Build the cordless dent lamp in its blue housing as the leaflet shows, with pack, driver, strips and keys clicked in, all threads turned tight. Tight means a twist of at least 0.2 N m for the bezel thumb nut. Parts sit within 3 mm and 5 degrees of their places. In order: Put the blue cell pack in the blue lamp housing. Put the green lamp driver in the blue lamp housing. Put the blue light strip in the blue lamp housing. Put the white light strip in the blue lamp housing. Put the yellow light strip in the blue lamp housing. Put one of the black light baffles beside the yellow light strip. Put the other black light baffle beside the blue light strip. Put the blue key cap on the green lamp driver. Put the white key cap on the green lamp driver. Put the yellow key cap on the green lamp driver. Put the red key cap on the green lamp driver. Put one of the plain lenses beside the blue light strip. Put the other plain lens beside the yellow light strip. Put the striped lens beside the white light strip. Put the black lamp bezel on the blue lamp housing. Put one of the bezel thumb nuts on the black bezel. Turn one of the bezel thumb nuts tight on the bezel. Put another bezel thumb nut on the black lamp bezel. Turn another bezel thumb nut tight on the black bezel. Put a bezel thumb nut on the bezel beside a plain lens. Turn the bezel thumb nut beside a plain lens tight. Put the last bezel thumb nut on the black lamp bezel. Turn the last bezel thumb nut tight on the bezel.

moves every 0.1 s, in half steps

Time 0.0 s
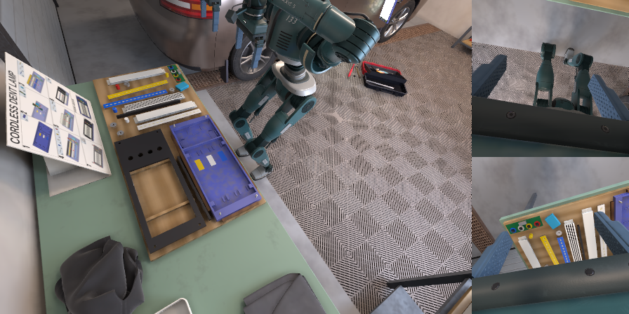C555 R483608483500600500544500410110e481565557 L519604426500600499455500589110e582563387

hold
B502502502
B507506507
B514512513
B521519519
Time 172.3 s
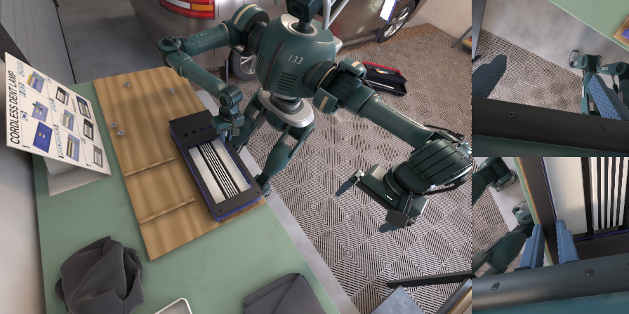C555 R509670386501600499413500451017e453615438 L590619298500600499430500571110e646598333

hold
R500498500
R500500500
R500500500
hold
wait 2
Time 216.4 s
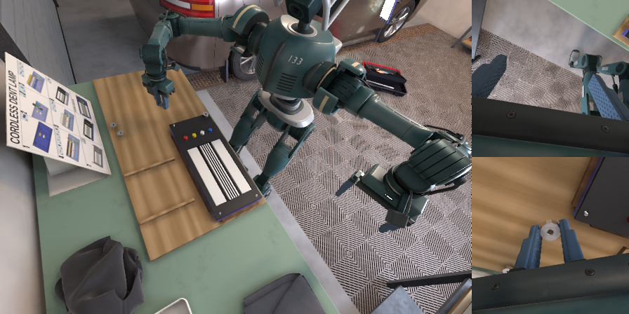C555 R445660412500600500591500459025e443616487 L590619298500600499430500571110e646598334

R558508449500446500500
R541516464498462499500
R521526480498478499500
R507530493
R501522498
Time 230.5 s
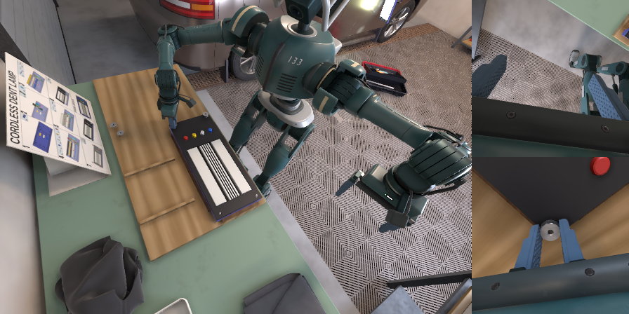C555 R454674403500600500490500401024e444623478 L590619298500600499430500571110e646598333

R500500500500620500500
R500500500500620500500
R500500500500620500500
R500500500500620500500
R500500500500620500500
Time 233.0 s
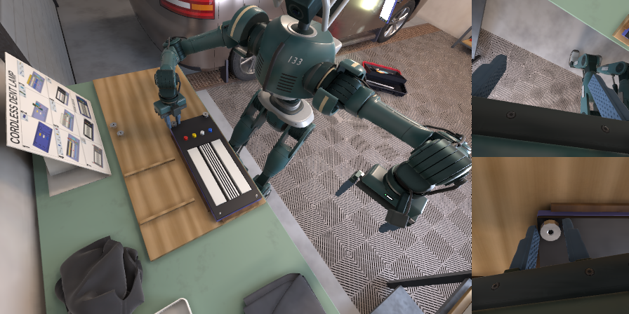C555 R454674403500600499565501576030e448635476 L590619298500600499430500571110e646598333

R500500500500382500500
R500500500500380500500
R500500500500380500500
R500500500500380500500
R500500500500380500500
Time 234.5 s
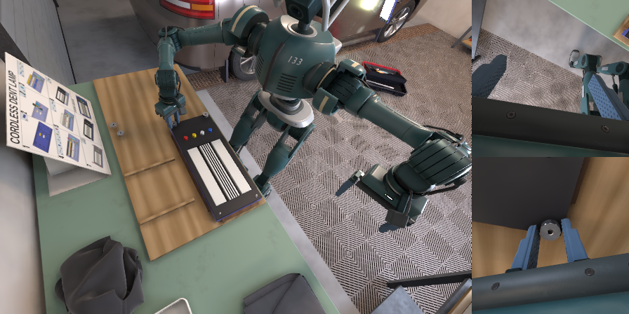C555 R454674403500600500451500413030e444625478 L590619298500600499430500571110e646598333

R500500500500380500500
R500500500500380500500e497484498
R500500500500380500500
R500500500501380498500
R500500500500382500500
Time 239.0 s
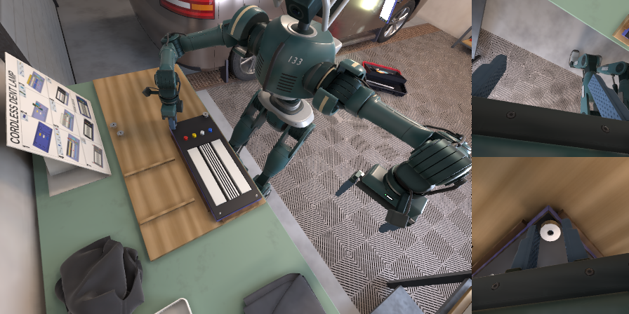C555 R454674404500600500488500599031e446631477 L590619298500600499430500571110e646598333

R500500500500386500500
R500500500500388500500
R500500500500388500500
R500500500500386500500
R500498500500386500500
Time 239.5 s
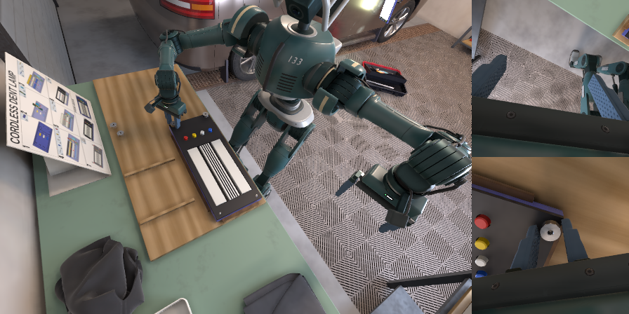C555 R454674403500600500408500538031e445628477 L590619298500600499430500571110e646598333

R500500500500386500500
R500500500500386500500
R500500500500386500500
R500500500500388500500
R500500500500388500500
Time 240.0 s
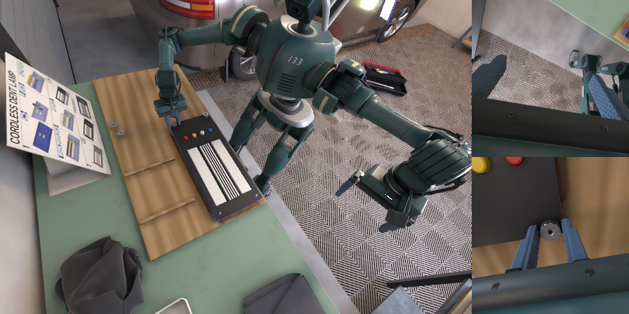C555 R454674403499600500421499438031e444625478 L590619298500600499430500571110e646598333

R500500500501386498500
R500500500501386498500
R498500499500386500500
R500500500500386500500
R500500500500386500500
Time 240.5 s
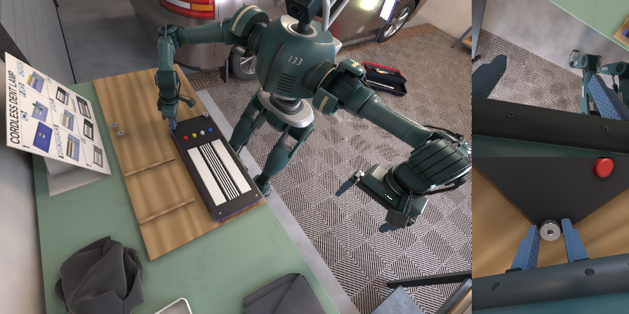C555 R454674403500600500515500401031e444623478 L590619298500600499430500571110e646598333

R500498500500386500500
R500500500500402500469
R500500500500482500500
R500500500500568500500
R500500500500610500500e500502500
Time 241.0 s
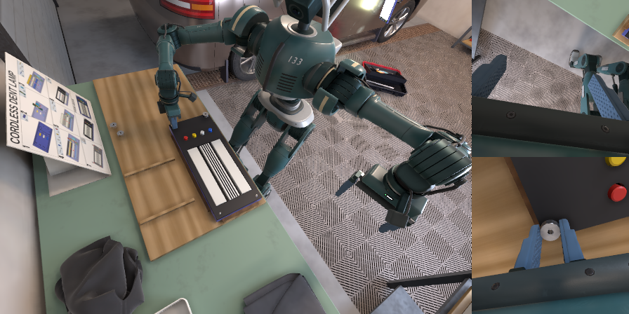C555 R454674403500600500531500405025e444623478 L590619298500600499430500571110e646598333

R500500500500618500500
R500500500500618500500
R500500500500618500500
R500500500500618500500
R500500500500616500500
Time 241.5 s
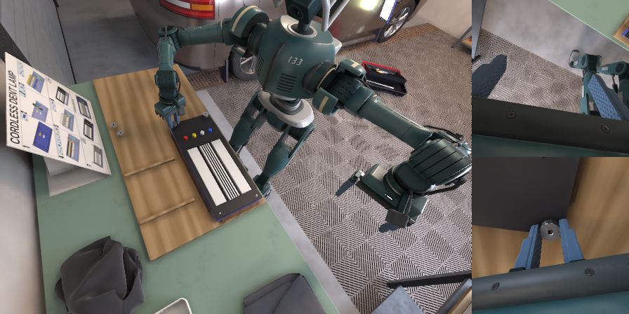C555 R454674404500600500430500429025e444624478 L590619298500600499430500571110e646598333

R500500500500616500500
R500500500500618500500
R500500500500618500500
R500500500500616500500
R500500500500616500500
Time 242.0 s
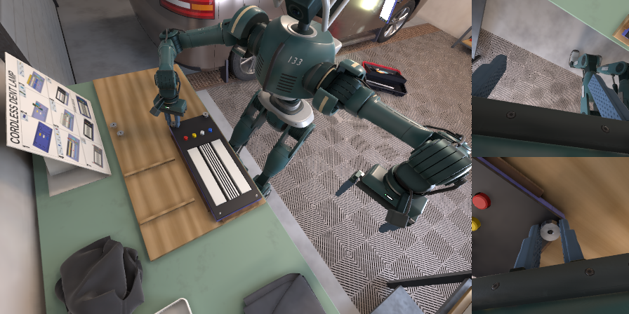C555 R454674404500600500404500529025e445627477 L590619298500600499430500571110e646598333

R500500500500618500500
R500500500500618500500
R500500500500618500500
R500500500500618500500
R500500500500616500500
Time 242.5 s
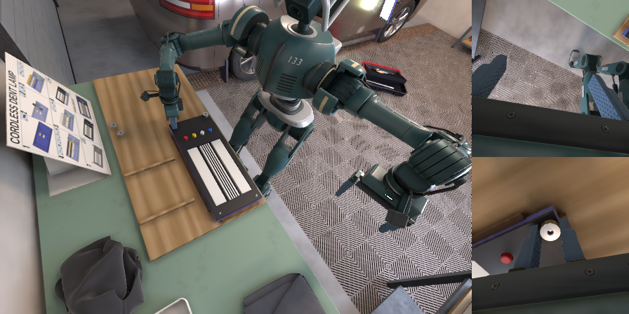C555 R454674403500600500471501596026e446631477 L590619298500600499430500571110e646598333

R500500500500602500500
R500500500502584501500
R500500500500568500500
R500500500500552500500
R500500500500530500500
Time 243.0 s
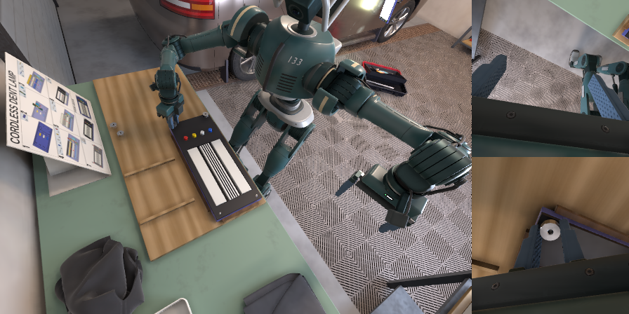C555 R455674403500600500543500590025e447633477 L590619298500600499430500571110e646598333

R500500500500512500500
hold
hold
R499500502500502500511
hold
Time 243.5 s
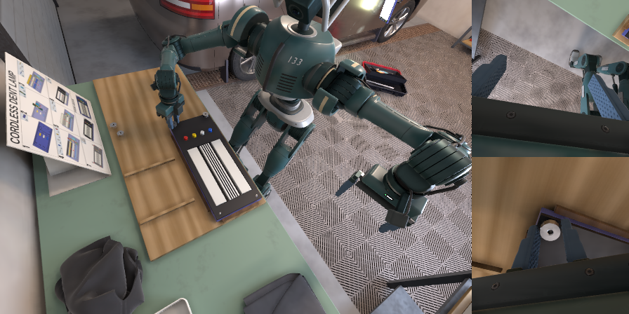C555 R454674404500600500545500589034e447634477 L590619298500600499430500571110e646598333

R500500500
hold
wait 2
R500482500e495486497
R500464500e490470496
R500454500e488460497
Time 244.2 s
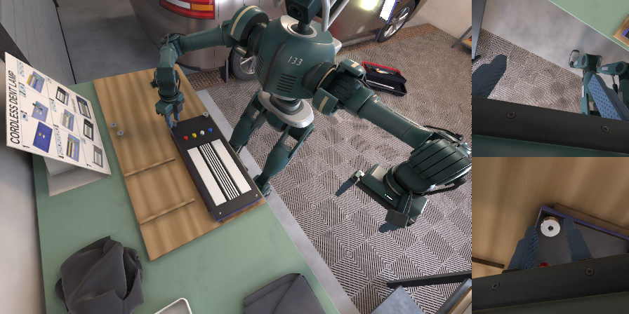C555 R454672403500600500546500589036e446631477 L590619298500600499430500571110e646598333

R500458500e488460497
R500474500e492474498
hold
hold
hold
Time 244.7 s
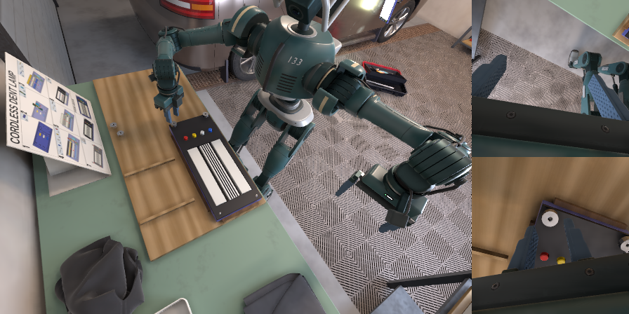C555 R454664404500600500546500589036e444625476 L590619298500600499430500571110e646598333

hold
B502504500
B506511500
B510519501
B513525501
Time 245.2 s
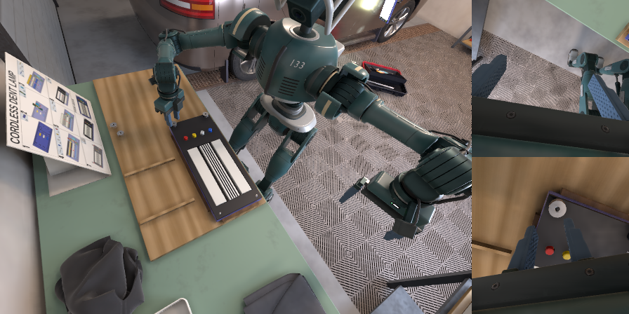C555 R456665399500600499546500589036e446625472 L591619293500600499430501571110e648598329

B515530501
B517532501
B517532501
B516529501
B513525501
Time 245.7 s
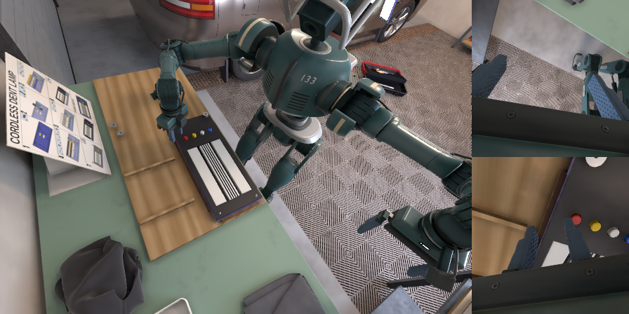C555 R462665379500600500545500589036e451625453 L598619274500600499429500571110e653598311

B510520501
B506513501
B503505500
hold
hold
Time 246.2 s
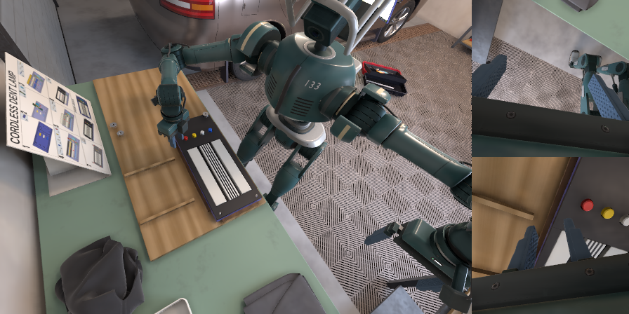C555 R463665374500600500545500589036e453625446 L599619269500600499429500571110e656598305

hold
hold
hold
hold
R493500503500490500500
R484500507500476500500
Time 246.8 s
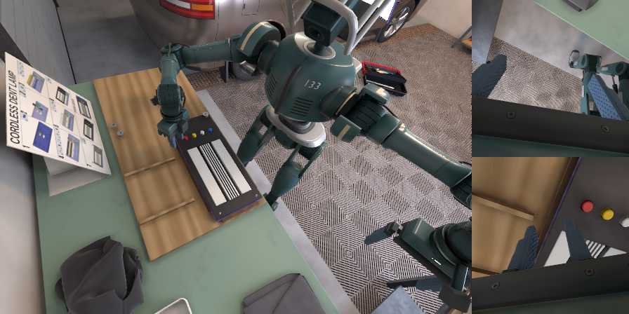C555 R463665374500600500542500591036e453625447 L599619269500600499429500571110e656598305

R469500512500456500500
R458500514500438500500
R449500518500426500500
R445500520500420500500
R445500520500418500500
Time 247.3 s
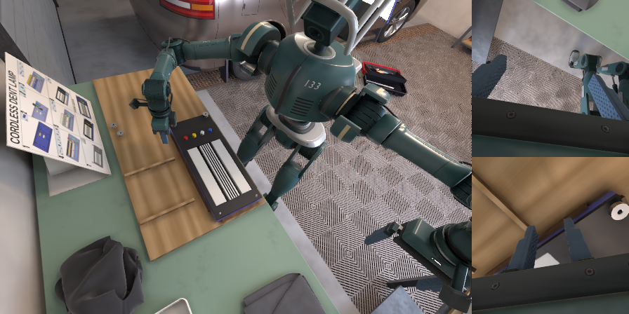C555 R451665379500600500486500599036e452622452 L599619269500600499429500571110e656598305

R445500520500418500500
R444500519500416500500
R444500519499416502500
R445500520499418502500
R444500522500418500500
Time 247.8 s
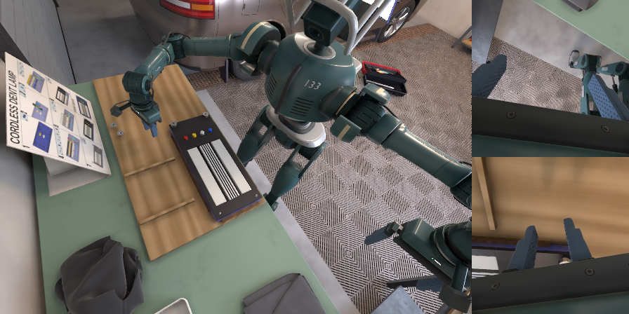C555 R438665384500600500426500567036e452620457 L599619269500600499429500571110e656598305

R445502520500416500500
R445502520500416500500
R445500520500416500500
R444500519499418502500
R444500519499418502500
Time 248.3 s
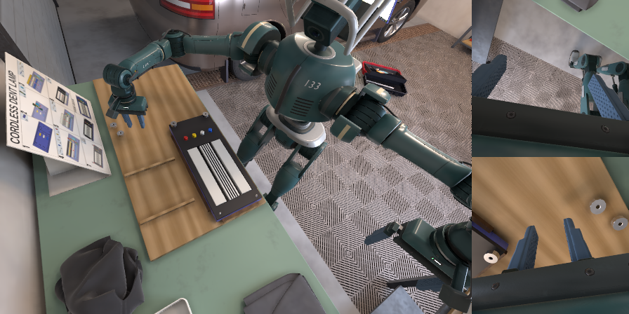C555 R422665390500600500401500489036e452618458 L599619269500600499429500571110e656598305

R444500522500416500500
R445500520500416500500
R445502520500418500500
R445502520500418500500
R446500519499416502500
